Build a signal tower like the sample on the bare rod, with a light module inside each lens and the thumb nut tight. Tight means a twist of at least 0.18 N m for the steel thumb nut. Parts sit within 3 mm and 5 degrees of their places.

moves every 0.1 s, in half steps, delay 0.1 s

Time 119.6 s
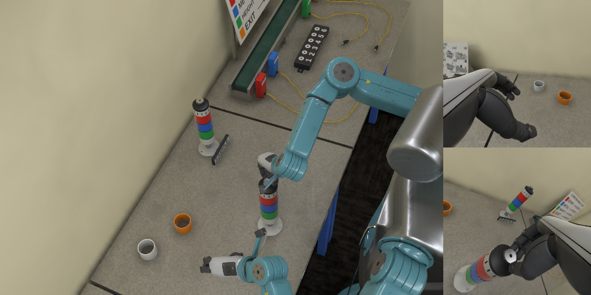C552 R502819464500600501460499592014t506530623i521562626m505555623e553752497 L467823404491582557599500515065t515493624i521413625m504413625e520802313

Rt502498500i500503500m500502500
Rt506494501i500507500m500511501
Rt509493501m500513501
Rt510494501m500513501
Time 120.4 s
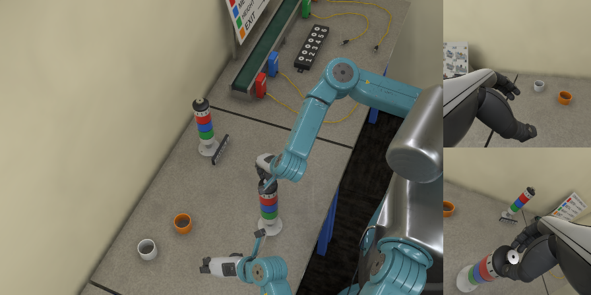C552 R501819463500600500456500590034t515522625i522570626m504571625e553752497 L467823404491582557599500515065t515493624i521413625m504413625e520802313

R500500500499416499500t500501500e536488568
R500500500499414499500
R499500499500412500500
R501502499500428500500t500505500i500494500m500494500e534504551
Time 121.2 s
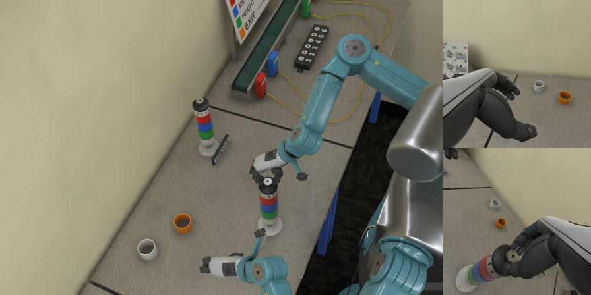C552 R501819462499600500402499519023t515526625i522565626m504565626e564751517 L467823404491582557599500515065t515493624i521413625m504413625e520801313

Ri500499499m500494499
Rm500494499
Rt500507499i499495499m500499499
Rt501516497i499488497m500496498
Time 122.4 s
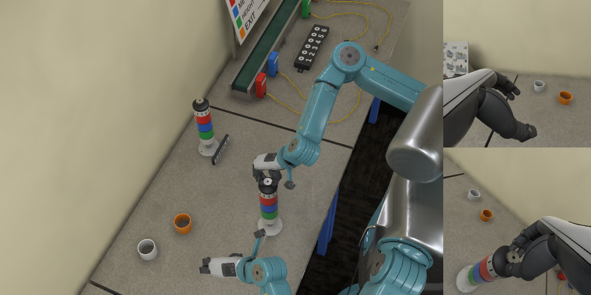C552 R500819462500600500416500554018t510527624i523559626m504560626e559751509 L467823404491582557599500516065t515493624i521413625m504413625e520801313

R503500503500554500500t511526492
R503500500499552499500t512526491m500491496
R501500499499552499500t514526491i499482492
R503500497500544500500
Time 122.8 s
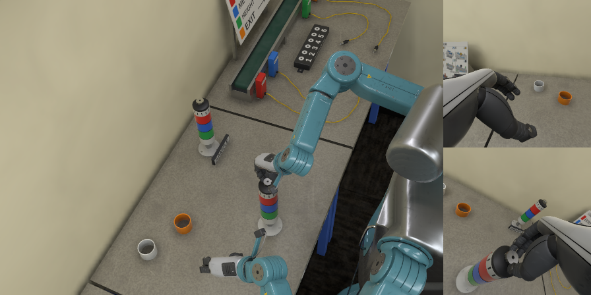C552 R501820463500600500442500582016t507528623i521560626m505558625e555752501 L467823404491582557599500515065t515493624i521413625m504413625e520801313

R499498496500524500500
R496498496500508500500t516524492i498480492m500496498
hold
hold
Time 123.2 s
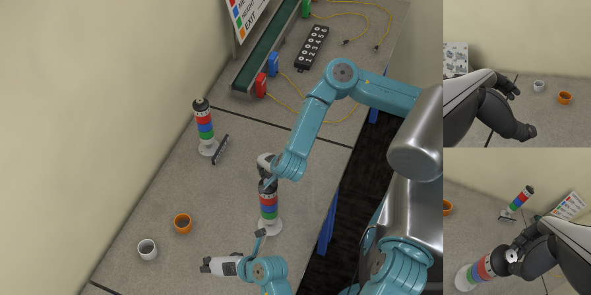C552 R502820464500600500460500592013t508530623i523560626m504555624e553753498 L467823404491582557599500515065t515493624i521413625m504413625e520801313

Rt513520494i497483493m500498499
Rt505507499i498493498m500499500
Rt499499500i499500500m500501500
Rt500499500i500501500m500501500
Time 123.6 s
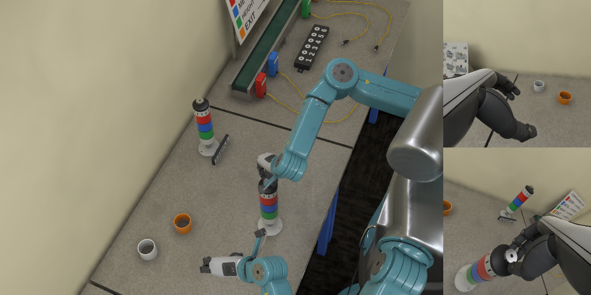C552 R502820464500600500460500592014t508529623i523561626m504555624e552753497 L467823404491582557599500515065t515493624i521413625m504413625e520801313

Rt501498500i501502500m500502500
Rt502498500i501502500m500502500
Rt502495500i500505499m500506500
Rt506493500i499508499m500513500
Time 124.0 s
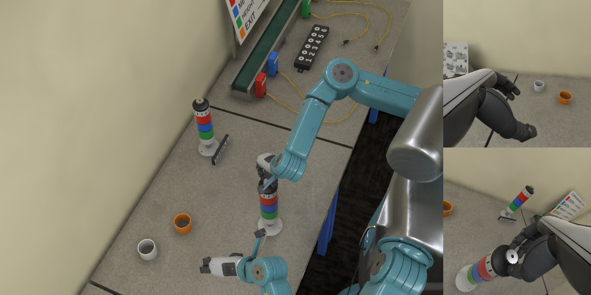C552 R501820463500600500460500592020t507526623i524564626m504558624e552753497 L467823404491582557599500516065t515493624i521413625m504413625e520801313

Rt506495501i498506500m501514501
Rt505499501i498503500m500509501
R500500500500496500500t503502501m500502501
R500500500500468500500m500498500e512488522
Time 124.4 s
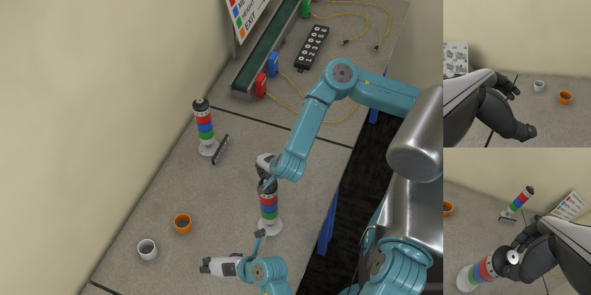C552 R501819463500600500460500591035t513521624i522570626m504572625e552753497 L467823404491582557599500515065t515493624i521413625m504413625e520801313

R499500499500434500500t501502500m500498500
R499500501500416500500e533484562
R499500501500414500500
R500500500500414500500
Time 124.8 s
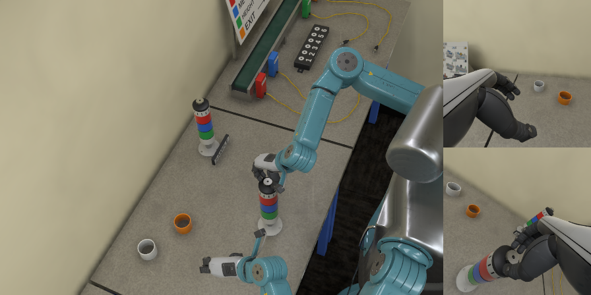C552 R501820463500600500422500563031t515523624i521570625m504570625e557751505 L467823404491582557599500515065t515493624i521413625m504413625e520802313

R500500497500418500500t500502500i500498500m500498500e539504562
R500500500499444501500t500504500i500495500m500495500
Rt500504500
Rt500499500i500495500m500495500
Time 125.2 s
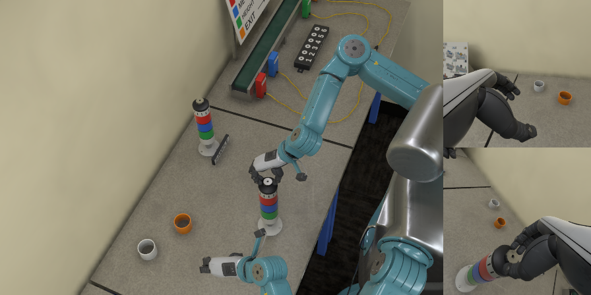C552 R501819463499600500402499520027t515525624i521567625m504567625e564751517 L467823404491582557599500515065t515493624i521413625m504413625e520801313

R499500499i500495500m500495500
Ri500495500m500495500
Ri500497500m500495500
Ri500500499m500495500
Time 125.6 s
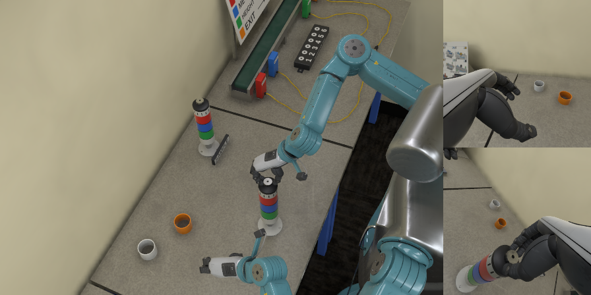C552 R501819463499600500402499520023t515523624i521562626m504561625e564751517 L467823404491582557599500515065t515493624i521413625m504413625e520801313

Rm500495500
Rt501509498i499493498m500498498
Rt502519496i499487497m500495497
Rt503527492i499481494m501492496
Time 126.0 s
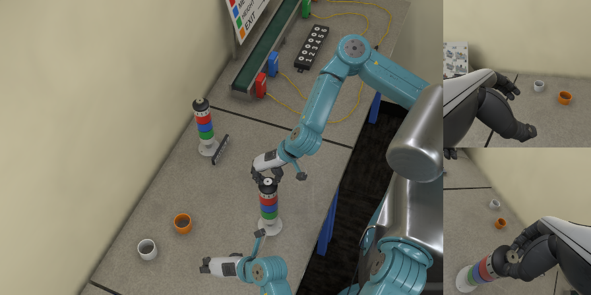C552 R501819463499600500402499520020t515525624i521562625m504559625e564751517 L467823404491582557599500515065t515493624i521413625m504413625e520801313

R500500500500502500500t502519495i499486495m500494497
R500500500500518500500t502517495i499487495
R500500500500538500500
R501500501501550499500m501495498
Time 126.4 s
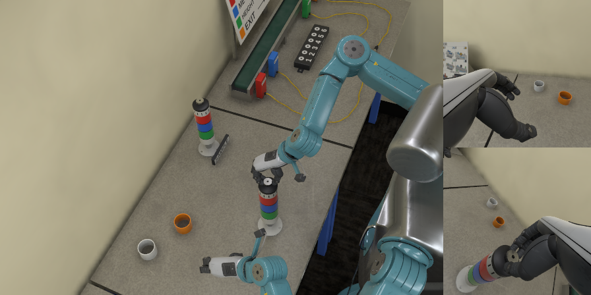C552 R501819463499600500404499528018t514526624i521561625m504559625e563751516 L467823404491582557599500516065t515493624i521413625m504413625e520801313

R501500501501554499500t503518495e474494458
R501500501500554500500t506521494i499486495m501493497
R503500503500552500500t508523493i499484494m500491496
R504500504500552500500t509524493m500489496
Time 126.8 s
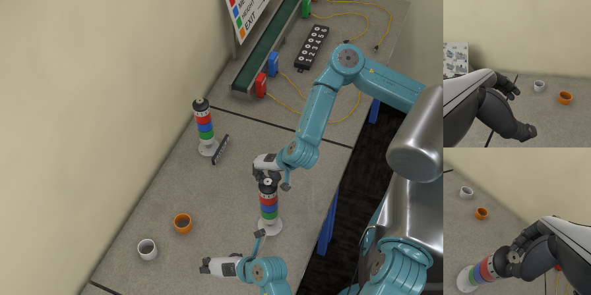C552 R500819462500600500421500562018t510527624i522559625m504561626e558751508 L467823404491582557599500516065t515493624i521413625m504413625e520801313

R504500504500554500500t511524492m500489495e480502458
R501500501500554500500i497484493m501492496
R501500499501552499500
R500500497500534500500t513523492i497483493m501494497
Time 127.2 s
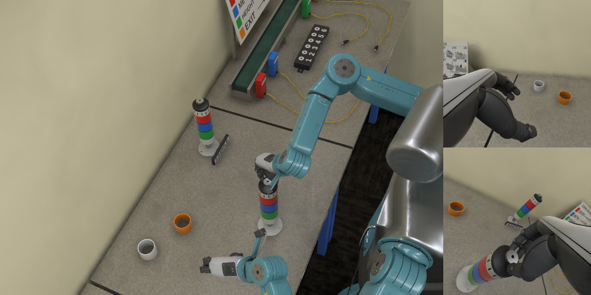C552 R501820463500600500450500587016t508528623i522560625m504558625e554752500 L467823404491582557599500515065t515493624i521413625m504413625e520802313

hold
R497498497500502500500t515522493i499481492m500496498
hold
hold
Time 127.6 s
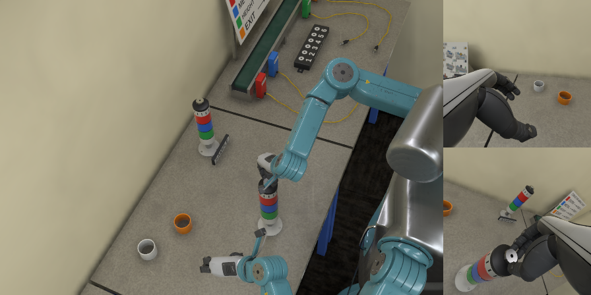C552 R502820463500600500460500592014t509529623i521561625m504556623e553753497 L467823404491582557599500515065t515493624i521413625m504413625e520802313

Rt509513497i500489496m500498499
Rt501501500i500499500m501500500
Rt500499500i500501500m500501500
Rt500499500i499501500m500502500
Rt501498500i499502500m500502500
R496500498t501498500i500502500m500503500
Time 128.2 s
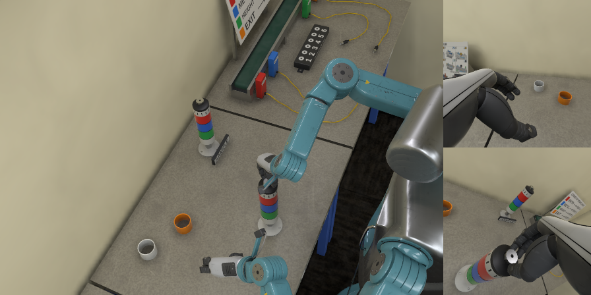C552 R502820463500600500460500592018t507527623i521563626m504558624e552753497 L467823404491582557599500515065t515493624i521413625m504413625e520802313

Rt504493500i500508499m500511500
Rt506493501m500513501
Rt506495501i500505500m500512501
Rt504501501m500504501
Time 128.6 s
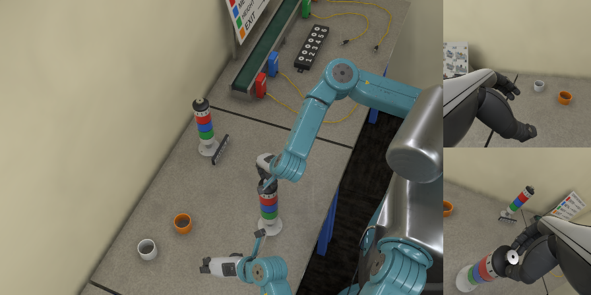C552 R501820463500600500460500592032t511522623i521569625m504567624e552753497 L467823404491582557599500516065t515493624i521413625m504413625e520802313

R500492500t502497501i500505501m500505501
R500476500t501494500i500508500m500507500
R501456504500496500500
R505442511500488500500
